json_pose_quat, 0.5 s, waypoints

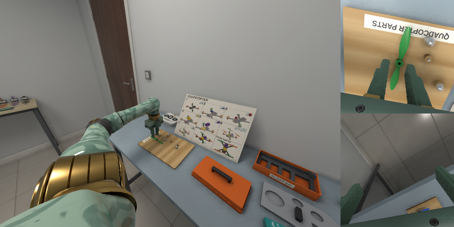R 398 -380 137, 0 0 -100, 0 100 0, 110. L 373 645 55, 0 0 -100, 95 32 0, 25. Base. Head 60 26. Camera 157 79 501, 45 78 -44, 86 -50 0
{"right": {"position": [0.398, -0.380, 0.137], "rotation": [0.000, -0.001, 1.000, -0.002], "gripper": 0.110}, "left": {"position": [0.373, 0.645, 0.055], "rotation": [0.000, -0.585, -0.811, 0.002], "gripper": 0.025}, "base": [0.000, 0.000, 0.000], "head": [1.044, 0.458]}

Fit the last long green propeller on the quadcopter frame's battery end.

{"left": {"position": [0.380, 0.641, 0.030]}, "head": [1.043, 0.458]}
